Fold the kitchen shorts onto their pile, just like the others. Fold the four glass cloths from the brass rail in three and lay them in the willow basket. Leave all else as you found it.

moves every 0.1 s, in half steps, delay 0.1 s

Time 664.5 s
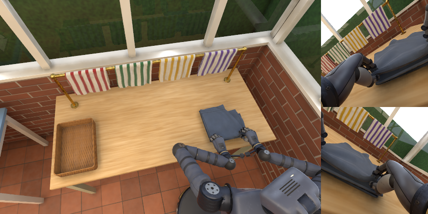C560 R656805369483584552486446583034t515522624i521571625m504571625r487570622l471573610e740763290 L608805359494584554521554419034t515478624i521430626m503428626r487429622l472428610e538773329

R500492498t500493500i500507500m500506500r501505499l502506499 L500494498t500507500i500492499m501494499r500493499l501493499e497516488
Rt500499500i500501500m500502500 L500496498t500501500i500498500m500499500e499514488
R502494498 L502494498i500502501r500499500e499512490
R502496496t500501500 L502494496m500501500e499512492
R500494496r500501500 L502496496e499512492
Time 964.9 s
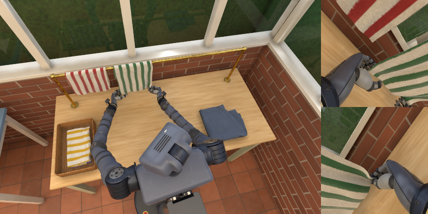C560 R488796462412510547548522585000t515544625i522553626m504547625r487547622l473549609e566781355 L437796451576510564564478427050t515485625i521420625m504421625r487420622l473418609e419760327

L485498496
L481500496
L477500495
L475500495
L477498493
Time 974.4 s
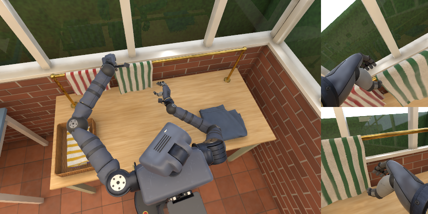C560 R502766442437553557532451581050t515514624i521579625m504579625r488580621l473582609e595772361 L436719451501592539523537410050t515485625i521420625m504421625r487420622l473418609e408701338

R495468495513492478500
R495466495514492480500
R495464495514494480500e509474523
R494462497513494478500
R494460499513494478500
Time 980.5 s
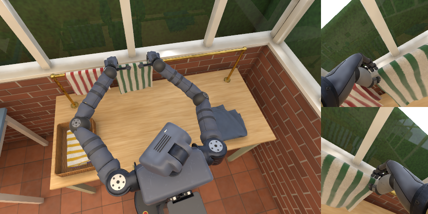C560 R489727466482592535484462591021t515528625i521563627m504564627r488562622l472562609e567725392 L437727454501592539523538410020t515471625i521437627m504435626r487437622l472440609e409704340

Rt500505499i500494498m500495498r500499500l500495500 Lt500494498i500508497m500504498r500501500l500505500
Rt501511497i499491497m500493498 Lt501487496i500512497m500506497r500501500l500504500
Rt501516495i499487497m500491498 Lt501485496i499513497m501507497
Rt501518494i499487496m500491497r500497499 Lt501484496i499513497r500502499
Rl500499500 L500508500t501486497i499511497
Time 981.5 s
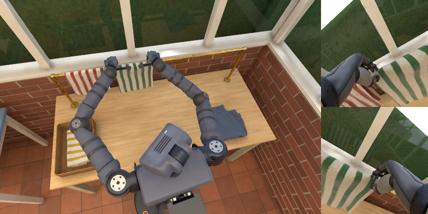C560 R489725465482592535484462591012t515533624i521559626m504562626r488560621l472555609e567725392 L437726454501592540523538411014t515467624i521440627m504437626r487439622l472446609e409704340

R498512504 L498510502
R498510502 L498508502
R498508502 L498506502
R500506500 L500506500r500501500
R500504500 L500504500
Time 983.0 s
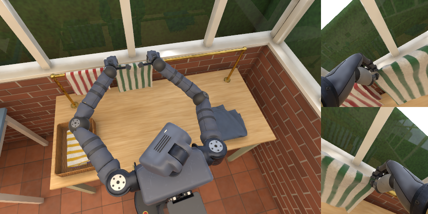C560 R489724464483592535484463591002t515539623i521554625m504559625r488560621l473554609e567724392 L437724453501592539523538410002t516460623i521446625m504442624r487442621l472446609e409703339

Rl500499500
Rt501509497m500495498 Lm500503499
Lt501491497i500509497
hold
hold
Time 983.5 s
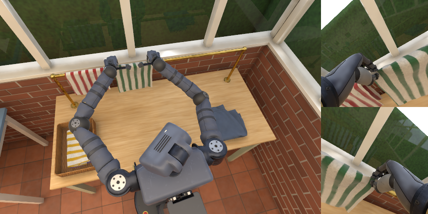C560 R489724465483592535484462591002t515539623i520553625m504558625r488560621l473553609e567724392 L437724453501592539523538410001t516460623i521446625m504442624r487444621l472447609e409703339

Ll500501500
Li499509497
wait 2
Lt500490497
hold
Lm500503499
Lt501489496i499510496
R500500498 L500500498l500501500
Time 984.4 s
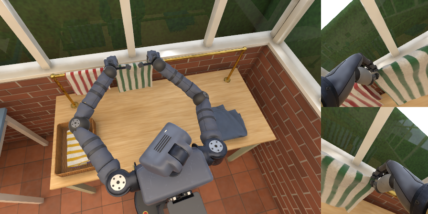C560 R489724464483592535484463591002t515539623i520554625m504558626r488560621l473553609e567724392 L437724453501592539523538410001t516460623i521446626m504443624r487444621l472448609e409703339

L500498498
R500498498
R502496498 L500496498
R502494496 L500494498
R502490496 L500490496i499510497
R502486496i500493498m500497499 L501486494m500502500
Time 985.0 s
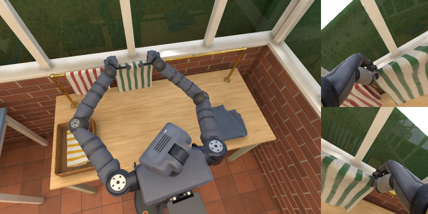C560 R489723464483592535484463591000t515540623i520554625m504556624r488560621l473553609e567724392 L437723452501592539523537410000t516460623i521446626m504444624r487444621l472449609e409702339

R500482496l500499500 L502482496
R500480496t501509497 L502478498t501489496i499510496m500502500
R500474498502500500500t501510497m500497499 L502472498502502500500t501488496m500503499l501501500
R500464498e496476502 L502466496i499510496
R501456494502500500500i499493497l500499500e498472502 L499458494502502500500
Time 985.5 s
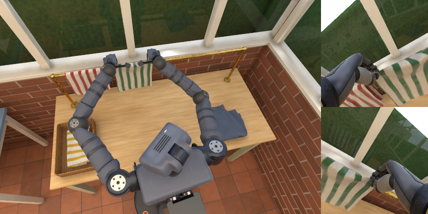C560 R489718463483592535484462591000t515539623i521553625m504555624r488560621l473552609e566720393 L437718452502592539523538410000t516460623i521446626m504445624r487444621l472449609e409700339

R503452490502500500500m500497499e498472502 L501450492502502500500i499511496
R503450490504500502500 L503448490504502502500
R501450490i500492497 L505450489504504502500
R503450488504500502500 L503450488504502500500
R504448483504500502500 L502448484504502500500e497474488
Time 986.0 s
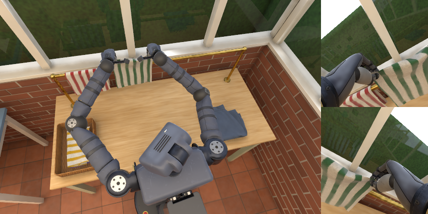C560 R490703461482591538485459590000t516540623i521553625m504554625r488560621l473551609e565713393 L438703449502591542521541411000t516460624i521446626m504446624r487444621l473450609e409695337

R508446481504498503500t501510496 L505446477506502499500e492474485
R509446475506498503500 L511446473506502499500e490478483
R511454473506498503500 L511456471506500499500
R511468473506496503500 L510468469506500499500
R511486473504496502500 L512486466506500499500
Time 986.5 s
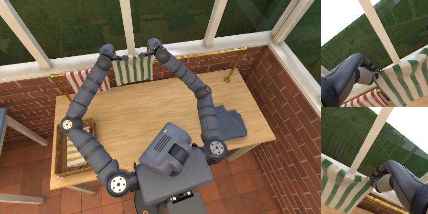C560 R492691454478588543484454587000t516540623i521553625m504554625r488560621l473551609e568709393 L440691442503588547520546413000t516460624i521446626m504446624r487444621l473450609e406689333

R513502472504494502500 L514500464506498499500
R515512470504492503500 L517514460504498500500
R520518469502492504500 L521520457504498500500
R522522469502492502500 L527524454504496500500
R523526471504492502500e546526494 L527524454504496500500e481506478
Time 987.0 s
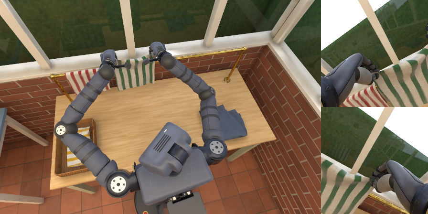C560 R496694446473586544480450584000t516540623i521553625m504554625r488560621l473551609e576716393 L445694431502585552522550416000t516460624i521446626m504446624r487444621l473450609e400692327

R523528471504492502500 L527526456504498500500e486504482
R523528473502492502500 L527526460504498500500
R523526477502492502500 L528526462502496500500
R524526481502492502500 L528526466502496502500
R524526483502492502500 L528528468502496502500
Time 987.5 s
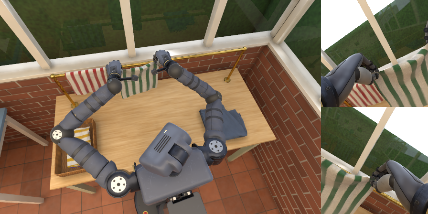C560 R501700440469584545475447581000t516540623i521553625m504554625r488560621l473551609e588723390 L452700422501584555525553419000t516460624i521446626m504446624r487444621l473450609e397694324

R526526483500492502500 L531528470500496500500
R528528483500492500500 L533528470500496500500
R528528484500492500500 L533528472500496500500
R529528486502492500500 L535530474502496500500
R529530488502490500500 L537530475502496502500e512500517
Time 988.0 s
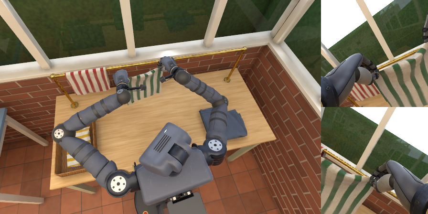C560 R508708436465583544470446578000t516540623i521553625m504554625r488560621l473551609e599729386 L460708414499583556528554421000t515460624i521446626m504446624r487444621l473450609e398696327

R529530490500492502500 L534528478
R527526491500494502500 L530524482500498500500
R519520494500494500500 L525522487500496500500
R512514497 L517516490
R508508499500498500500 L507508495
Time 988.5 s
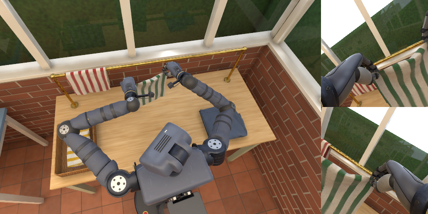C560 R515715433462582542465445576000t516540623i521553625m504554625r488560621l473551609e608733380 L468715409496582557530555422000t515460623i521446626m504446624r487444621l473450609e402697331

L502504498
hold
L500500500
hold
hold
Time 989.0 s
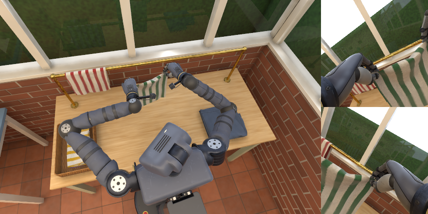C560 R515715433462582542464445575000t516540623i521553625m504554625r488560621l473551609e609734380 L468715409496582557530555422000t515460623i521446626m504446624r487444621l473450609e402697332

hold
hold
hold
hold
hold
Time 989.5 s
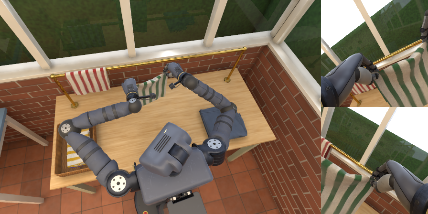C560 R515715433462582542464445576000t516540623i521553625m504554625r488560621l473551609e609734380 L468715409496582557530555422000t515460623i521446626m504446624r487444621l473450609e402697332

hold
hold
hold
hold
hold
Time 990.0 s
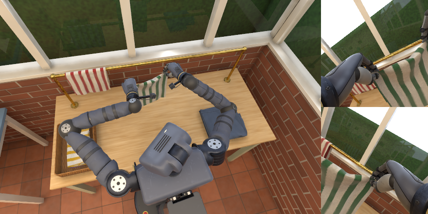C560 R515715433462582542464445575000t516540623i521553625m504554625r488560621l473551609e609734380 L468715409496582557530555422000t515460623i521446626m504446624r487444621l473450609e402697332

hold
hold
hold
hold
hold
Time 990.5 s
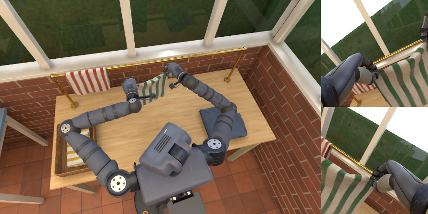C560 R515715433462582542464445575000t516540623i521553625m504554625r488560621l473551609e609734380 L468715409496582557530555422000t515460623i521446626m504446624r487444621l473450609e402697332

hold
hold
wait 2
B500500501
B500500507
B500500517
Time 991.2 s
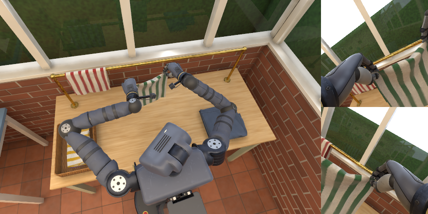C560 R515715433462582542464445575000t516540623i521553625m504554625r488560621l473551609e608734380 L468715409496582557530555422000t515460623i521446626m504446624r487444621l473450609e402697331

B500500527
R494500499 L496500498 B500500536
B500500544
B500500552
L498500498 B500500558
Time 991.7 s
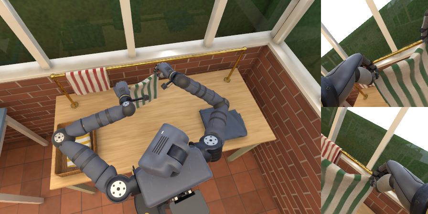C560 R492715431456582536454445569000t516540623i521553625m504554625r488560621l473551609e592734392 L449715400488582556541555427000t515460623i521446626m504445624r487444621l473450609e395697314

R498498498 B500500564
L498498496 B500500569
B500500574
B500500578
R500500498 B500500581
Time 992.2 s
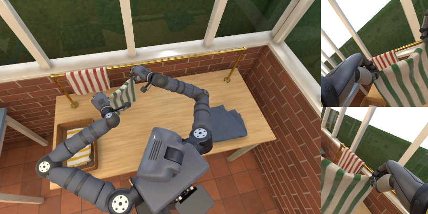C560 R453715418448582523437445555000t516540623i521553625m504554625r488560621l473551609e560734406 L419715376474582550558555440000t515460623i521446626m504445624r487444621l473450609e390697279

B500500583
B500500583
B500500583
B500500582
B500500580
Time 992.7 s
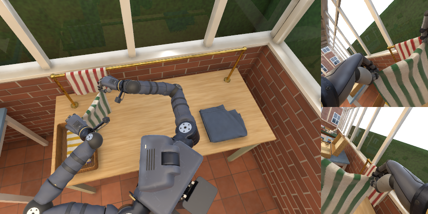C560 R416715394444582508424445536000t516540623i521553625m504554624r488560621l473551609e518734412 L396715344461582541572555459000t515460623i521446626m504445624r487444621l473450609e396697239

B500500576
B500500571
B500500566
L502500502 B500500560
B500500553
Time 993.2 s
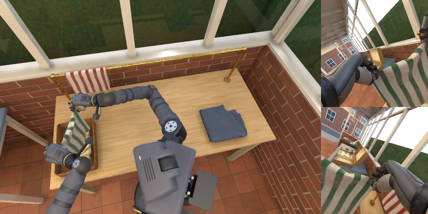C560 R389715361444582493418445514000t516540623i521553625m504554624r488560621l473551609e484734407 L382715309451582529581555480000t515460623i521446626m504445624r487444621l473450609e409697208

R502498502 B500500546
B500500538
R502500504 B500500529
B500500520
L500500504 B500500511
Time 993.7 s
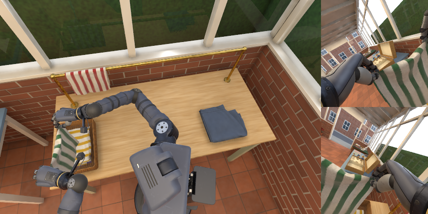C560 R378715340445582484417445501000t516540623i521553625m504554624r488560621l473551609e467734401 L379715287447582522583555492000t515460623i521446626m504445624r487444621l473450609e419697194

R500500504 L501500506
hold
hold
hold
hold
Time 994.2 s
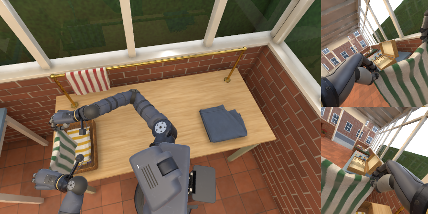C560 R377715340445582484417445501000t516540623i521553625m504554624r488560621l473551609e467734401 L379715287447582521583555493000t515460623i521446626m504445624r487444621l473450609e420697194

hold
hold
hold
hold
hold
hold
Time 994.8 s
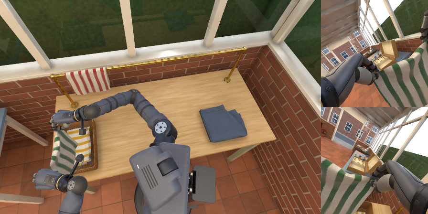C560 R377715340445582484417445501000t516540623i521553625m504554624r488560621l473551609e467734401 L379715287447582521583555493000t515460623i521446626m504445624r487444621l473450609e420697194

hold
R495500511 L497500510
R491500523500498500500 L495500523
R484500538 L492500537500498500500
R480500549500498500500 L490500550
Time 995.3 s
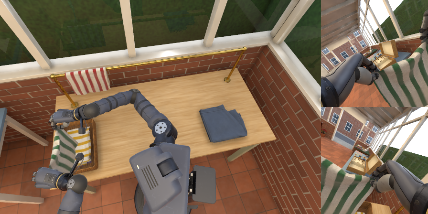C560 R376715344446582484416445500000t516540623i521553625m504554624r488560621l473551609e469733402 L378715291447582521583555493000t515460623i521446626m504445624r487444621l473450609e418697199

R472500556500496500500 L487500558500496500500
R471500560500496500500 L483500560500496500500e488488566
R471500560500496500500 L483502560498496500500
R470500556502496500500 L483500556
R470500552 L482502553500498500500
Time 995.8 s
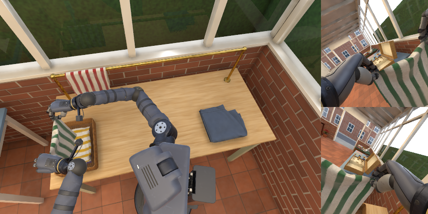C560 R369716358447583482416445497000t516540623i521553625m504554624r488560621l473551609e472732405 L374716306447583519583555495000t515460623i521446626m504445624r487444621l473450609e415696216

R472500548500496500500 L481502547500496500500
R471500542 L481504543500496500500
R472502538500496502500 L480504539
R474504531502496502500 L482504532500498500500
R475502527502496500500 L483502526500496500500
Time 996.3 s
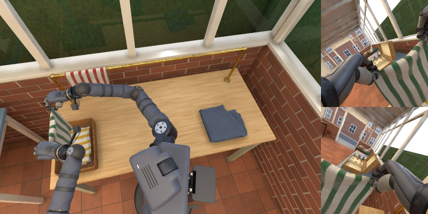C560 R361716370447583481417445494000t516540623i521553625m504554624r488560621l473551609e471731404 L369717318447583517584554497000t515460623i521446626m504445624r487444621l473450609e414697228

R474502521 L485504522500496500500e503494526
R476502515500496500500 L484504516500496500500e503496522
R477504509 L483504510
R478506505502496500500 L485508506500498500500
R478512499502498498500 L484514500500496496500
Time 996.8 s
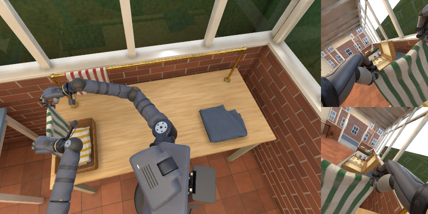C560 R354717375448583479417446491000t516540623i521553625m504554624r488560621l473551609e466730402 L365718322447583515584554499000t515460623i521446626m504445624r487444621l473450609e415697234

R477520495503500496500 L481520496499494494500
R477532495503500494500 L479532496499494494500
R477540495503498492500 L477542497497496492500
R479544494503500494500 L477544497497496492500
R481542494503500496500 L481542496499496494500
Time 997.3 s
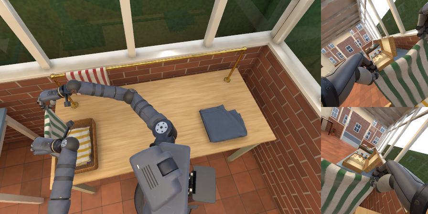C560 R348726374454587481414451488000t516540623i521553625m504554624r488560621l473551609e462731398 L359727322452587511587548503000t515460623i521446626m504445624r487444621l473450609e414702236

R488534497502500496500 L485532496500496496500e500508502
R492520497 L489520495e500504500
R496508498 L496508498
R500502500
hold
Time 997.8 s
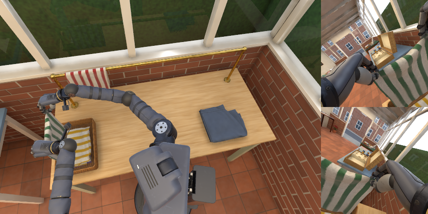C560 R346732373455587482413453488000t516540623i521553625m504554624r488560621l473551609e460733396 L356733321453588510588547504000t515460623i521446626m504445624r487444621l473450609e414704237

hold
hold
hold
R500498498 L500500498
R500498496 L500500496
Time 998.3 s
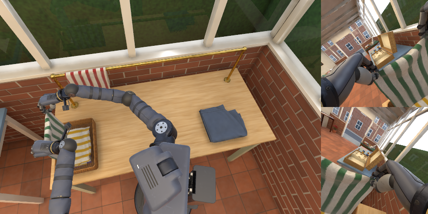C560 R346731373455587482413453488000t516540623i521553625m504554624r488560621l473551609e460733396 L356733321453588510588547504000t515460623i521446626m504445624r487444621l473450609e414704237

hold
hold
hold
hold
hold
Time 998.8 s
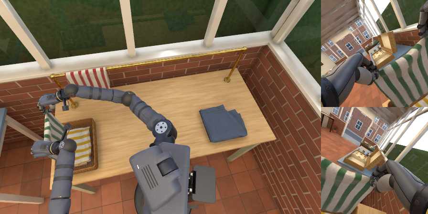C560 R345731373455587482413453488000t516540623i521553625m504554624r488560621l473551609e460733396 L356733321453588510588547504000t515460623i521446626m504445624r487444621l473450609e414704236

hold
hold
hold
hold
hold
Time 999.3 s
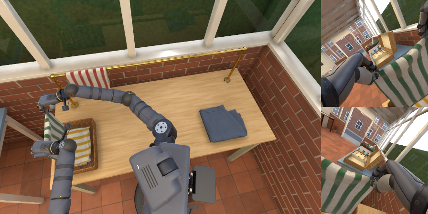C560 R345731373455587482413453488000t516540623i521553625m504554624r488560621l473551609e460733396 L356733321453588510588547504000t515460623i521446626m504445624r487444621l473450609e414704236

R506506501502500498500 L506504501500500498500
R512512503 L512510503
R519520504500498498500 L519518504500500498500
R523524505500498496500 L525526505500500496500
R529530505502500496500 L529532507500500496500
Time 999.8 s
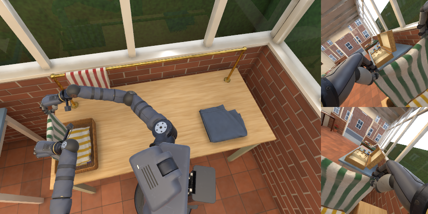C560 R350736374458589482412455487000t516540623i521553625m504554624r488560621l473551609e463734398 L361737322455589510589545504000t515460623i521446626m504445624r487444621l473450609e414706237

R533534506502500496500e535508522 L533536506500500496500
R535538506502498496500 L535536506499500494500
R535536508501498494500 L535534508499500494500
R535536506501500494500 L535536508499500494500e501514508
R533536506501500494500 L533538506499500494500e501514506
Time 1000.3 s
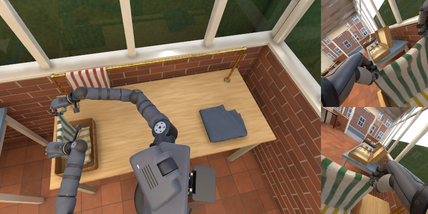C560 R358745376461591483410459486000t516540623i521553625m504554624r488560621l473551609e473737403 L369746323459591509591541504000t515460623i521447626m504445624r487444621l473450609e414711238

R535538506 L533538506e499512506
R535538506502500496500e522506512 L535536506500502496500e501518508
R535536506501500494500e534504514 L535536508499502494500e501520508
R533536506501498494500e534500514 L533536508499500494500e503520510
R533538508 L535538506499500494500e503522512
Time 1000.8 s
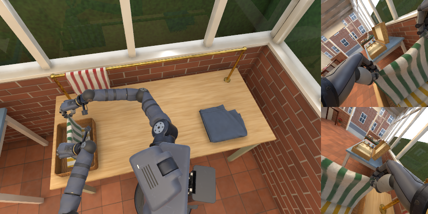C560 R368756378466593484408464485000t516540623i521553625m504554624r488560621l473551609e482738407 L379757325464593509593536503000t515460623i521447626m504445624r487444621l473450609e415715240

R535538508502500496500 L535536506499500494500e503520510
R535536506501500494500 L535536508499500494500e503518510
R535536506501498494500 L535536508500500496500e506524513
R533536506501498494500 L533538506500500496500e507538511
R533536508 L533538506499502494500e509548509
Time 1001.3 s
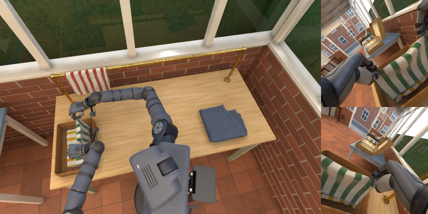C560 R377765379470594485407468484000t516540623i521553625m504554624r488560621l473551609e491738410 L388766327467594509594533503000t515460623i521447626m504445624r487444621l473450609e416722243

R535538506502500496500 L535538506499502494500
R533536506502500496500 L533534508500500496500e511542511
R531534506501500494500 L531534506500500496500e513548508
R527528505 L527528505500500496500
R519520504 L519522504
